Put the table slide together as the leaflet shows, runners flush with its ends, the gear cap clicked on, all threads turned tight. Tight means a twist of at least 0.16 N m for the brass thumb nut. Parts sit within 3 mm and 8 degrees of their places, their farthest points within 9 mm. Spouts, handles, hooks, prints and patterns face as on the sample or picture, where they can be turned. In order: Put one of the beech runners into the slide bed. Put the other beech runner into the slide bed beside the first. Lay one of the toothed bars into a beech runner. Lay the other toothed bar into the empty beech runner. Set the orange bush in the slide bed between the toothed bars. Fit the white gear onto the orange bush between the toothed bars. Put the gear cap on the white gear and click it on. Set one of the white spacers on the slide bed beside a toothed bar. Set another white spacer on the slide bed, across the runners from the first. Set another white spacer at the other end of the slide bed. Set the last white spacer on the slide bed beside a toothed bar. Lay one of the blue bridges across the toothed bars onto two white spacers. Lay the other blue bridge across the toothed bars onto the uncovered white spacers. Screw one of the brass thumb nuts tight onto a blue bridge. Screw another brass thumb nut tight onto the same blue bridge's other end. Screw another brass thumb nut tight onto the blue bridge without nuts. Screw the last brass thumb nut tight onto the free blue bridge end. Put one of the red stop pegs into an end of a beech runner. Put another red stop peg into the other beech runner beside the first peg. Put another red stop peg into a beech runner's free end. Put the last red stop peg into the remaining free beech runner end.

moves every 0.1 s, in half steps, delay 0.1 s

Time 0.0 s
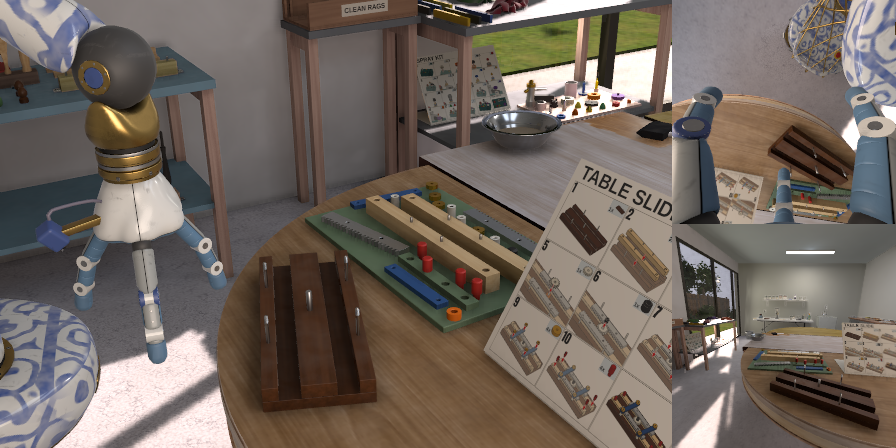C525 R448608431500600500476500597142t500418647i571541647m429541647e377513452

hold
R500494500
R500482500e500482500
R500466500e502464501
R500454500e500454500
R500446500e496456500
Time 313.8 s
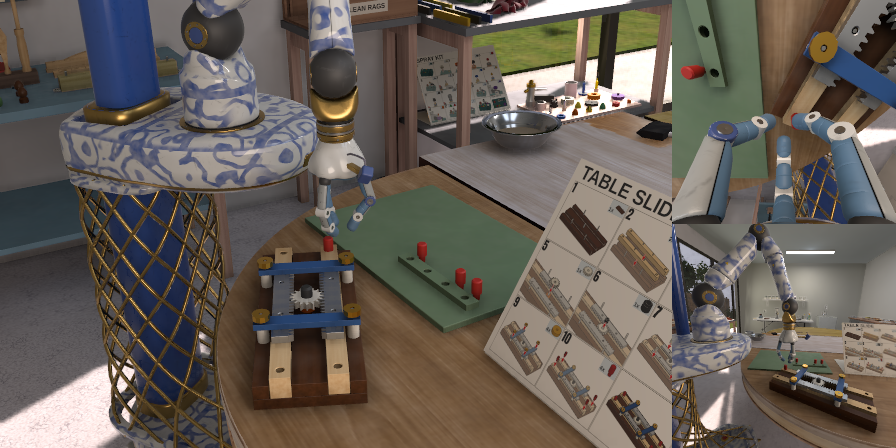C525 R499642554500600500400500501023t500481646i517510647m483510647e489510594

R609506510500496500500
R609518510500496500500
R597524511500496500500
R582526510501496498500
R555526505
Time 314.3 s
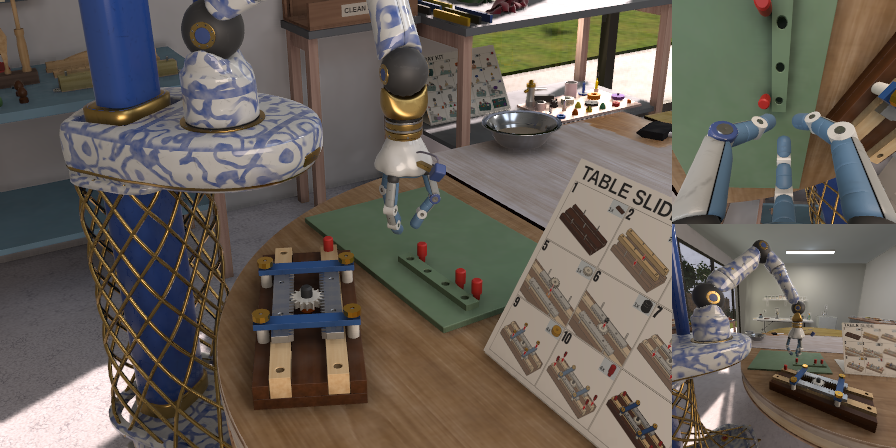C525 R524645556499600500400499497023t500481646i517510647m483510647e500517600

R529522501
R511512501
hold
hold
R498500499
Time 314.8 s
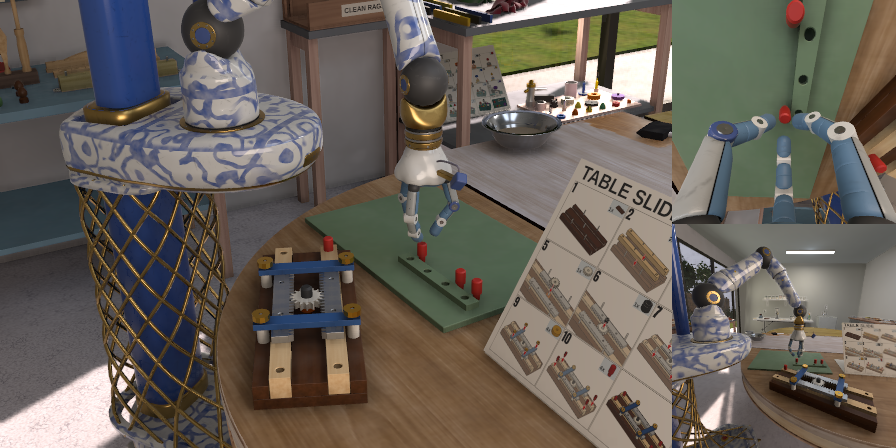C525 R530649556500600500400500497023t500481646i517510647m483510647e505523600

hold
hold
R499512497
R499524497
R501530498
R500526500
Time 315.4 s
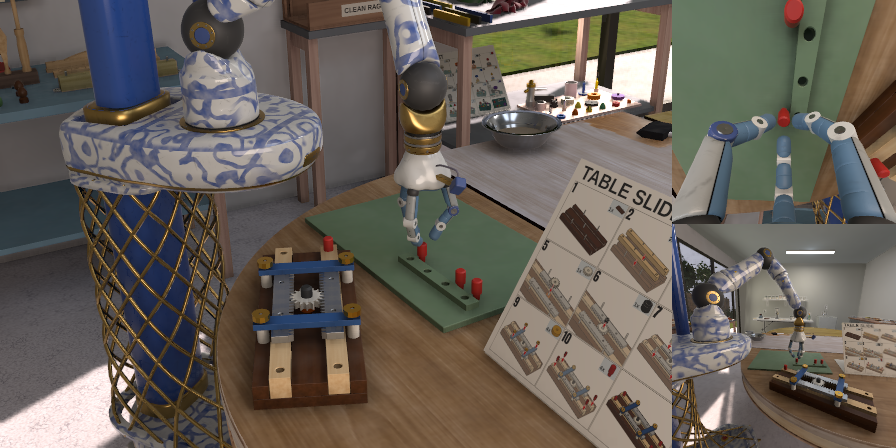C525 R529652556500600500400500497023t500481646i517510647m483510647e506524598

R500520500
R500514500
hold
hold
hold
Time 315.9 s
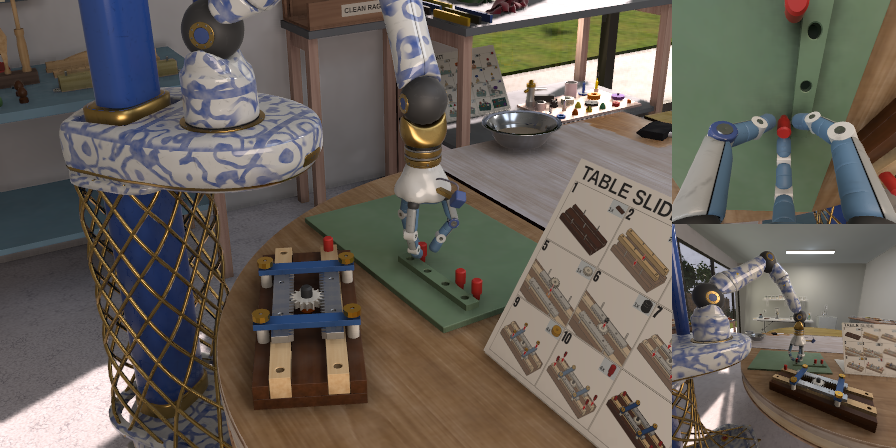C525 R529656556500600500400500497023t500481646i517510647m483510647e507527597

Rt500504500i495497500m505498500
hold
Rt500504500m505497500
Rt500505500i495497500m505497500
Ri499500499m500499499
Rt500505498i492496496m508495496
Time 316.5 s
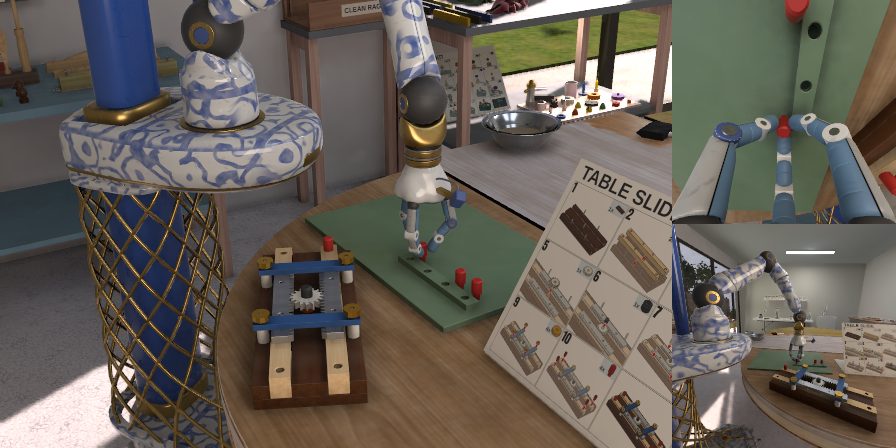C525 R529656556500600500400500497014t500485647i513507647m487508647e507527597

Rt500510494i484491490m515491490
Rt500515491i479487486m522488486
Ri480488487
Rt500514492m520489487
hold
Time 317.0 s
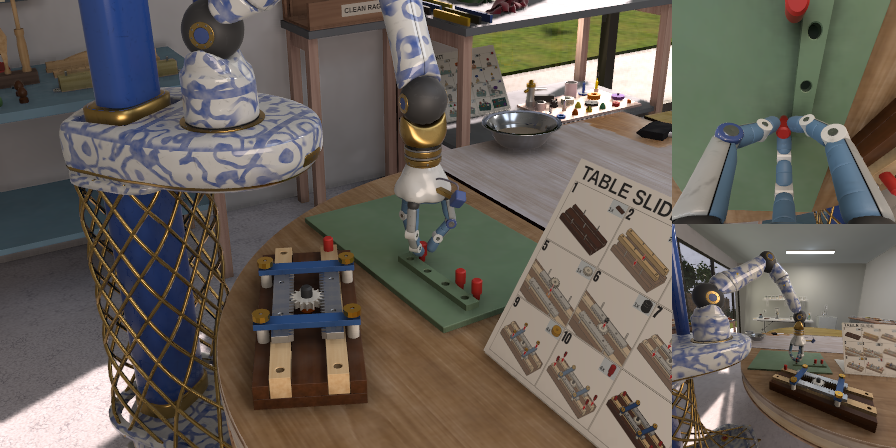C525 R529656556500600500400500497011t500486646i511506646m488507646e507527597

Ri481489487
hold
R500494500
R500482500
R489464499
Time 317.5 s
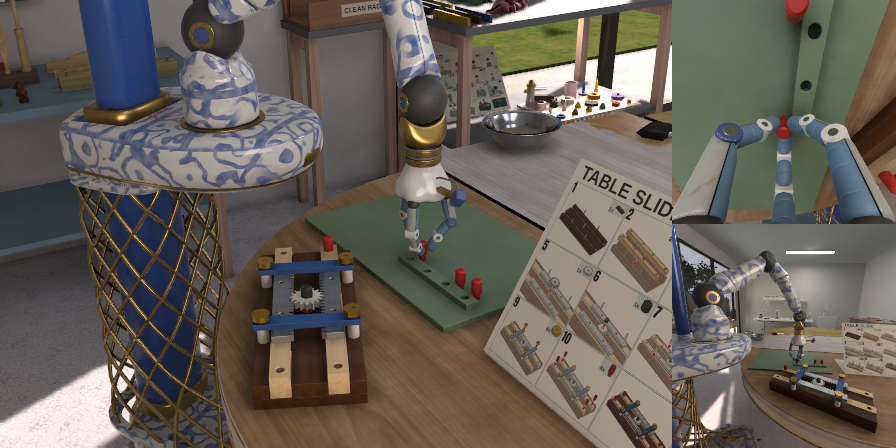C525 R529656556500600500400500497011t500486646i511506646m488507646e507527597

R471446495
R444442492
R417448487
R399460487
R389466489
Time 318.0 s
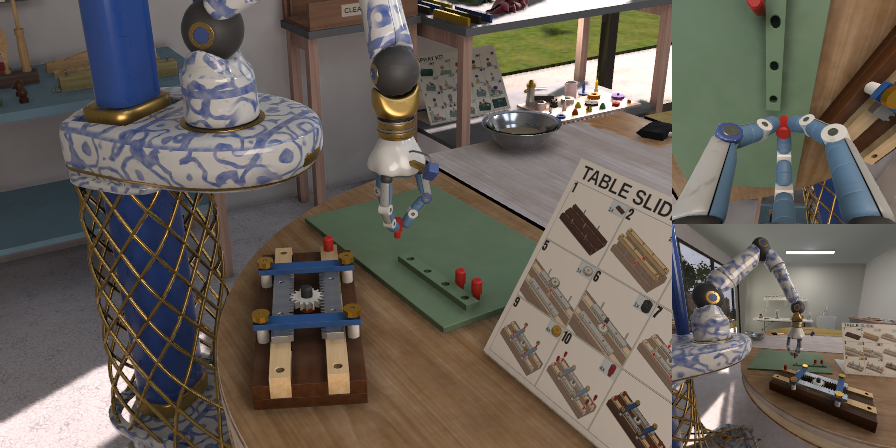C525 R516643554501600500400501497011t500486646i511506646m488507646e498516598

R387472493
R388478495
R387488497
R386496501
R395510503
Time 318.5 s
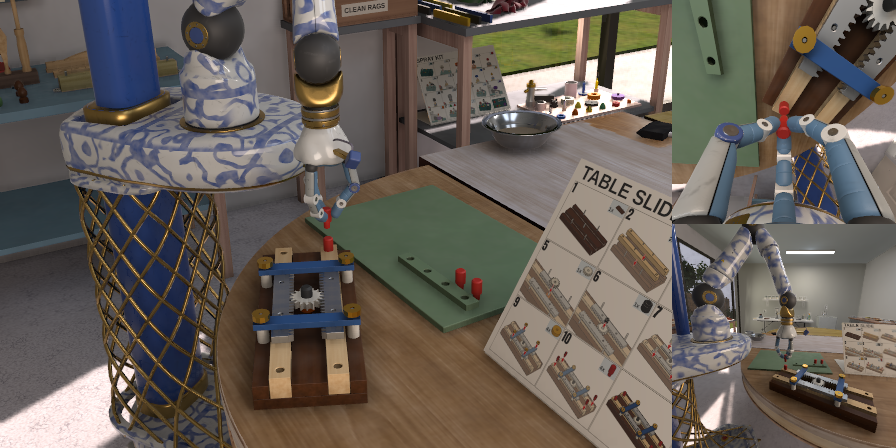C525 R487638553501600500400501497011t500486646i511506646m488507646e481505594

R412528505
R438538503
R468536502
R488524501
R497512501
